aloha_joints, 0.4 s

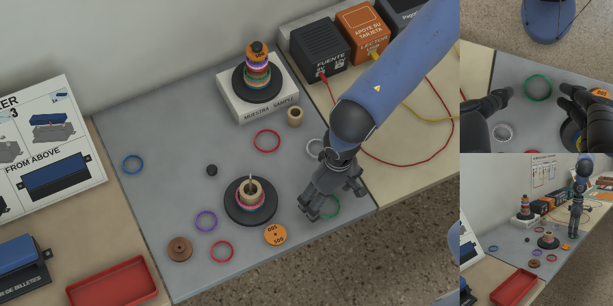R joints 117 30 -115 137 -66 8 104, 512 -93 44, 0 1 -100, 0 100 1, 84, tips 0 -54 176, 15 53 178, -15 52 178. Torso joints 600. Base. Camera 46 493 1584, 40 -27 -88, -61 -79 -3
[2.039, 0.529, -2.003, 2.397, -1.149, 0.131, 1.808, 0.55, 0.000, -0.054, 0.176, 0.015, 0.053, 0.178, -0.015, 0.052, 0.178, 0.600, 0.000, 0.000, 0.000]

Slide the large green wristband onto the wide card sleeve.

[2.016, 0.522, -2.011, 2.393, -1.147, 0.104, 1.809, 0.43, 0.000, -0.042, 0.176, 0.015, 0.041, 0.178, -0.015, 0.040, 0.178, 0.600, 0.000, 0.000, 0.000]
